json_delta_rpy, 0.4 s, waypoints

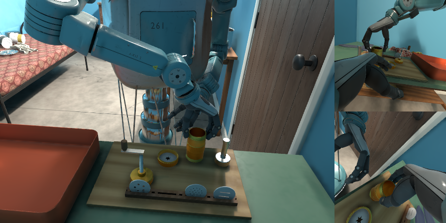R 408 -8 99, -1 -10 -99, 13 99 -10, 50, tips 15 14 125, 21 79 126, 4 79 126. L 267 -21 58, 0 -85 -53, -98 9 -15, 74, tips 15 -2 125, 21 -91 126, 4 -92 125. Base. Camera 881 -296 490, -80 32 -51, 35 93 3

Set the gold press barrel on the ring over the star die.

{"right": {"position": {"x": 0.0, "y": -0.7, "z": 5.8}, "grip": 0.33, "thumb": {"thumb_x": 2.2, "thumb_y": 33.2, "thumb_z": -8.5}, "index": {"index_x": -1.0, "index_y": -21.4, "index_z": -4.7}, "middle": {"middle_x": 0.3, "middle_y": -11.6, "middle_z": -3.4}}, "left": {"position": {"x": 0.0, "y": -0.1, "z": 0.0}, "thumb": {"thumb_x": 0.1, "thumb_y": 0.3, "thumb_z": 0.0}, "index": {"index_x": 0.0, "index_y": -0.2, "index_z": 0.0}, "middle": {"middle_x": 0.0, "middle_y": -0.2, "middle_z": 0.0}}, "base": {"forward": -0.1, "left": 0.0, "turn_left": 0.0}}
